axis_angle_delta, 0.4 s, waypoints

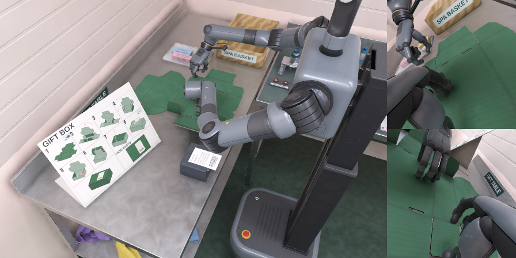R 606 -355 31, 3 8 -100, 39 92 9, 28, tips 17 16 108, 27 77 109, 6 43 75, -13 40 67. L 523 -145 17, 1 -1 -100, -24 97 -1, 80, tips 16 2 123, 28 -95 125, 6 -95 124, -17 -95 121. Base. Camera 125 924 1099, 25 -63 -74, -93 -37 0

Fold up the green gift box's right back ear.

right position: 0.6 -0.8 -2.7; rotation: 0.39 -0.18 -0.90 1.6; gripper: 2.8; thumb: 0.0 -0.1 0.0; index: 0.0 0.0 0.0; middle: 0.0 0.0 0.0; ring: 0.0 -0.1 0.0
left position: -0.1 0.2 -1.8; rotation: 0.80 0.60 0.11 0.1; gripper: 8.1; thumb: 0.1 0.0 0.0; index: 0.0 0.0 0.0; middle: 0.0 0.0 0.0; ring: 0.0 0.0 0.0
base: 0.0 0.0 0.0
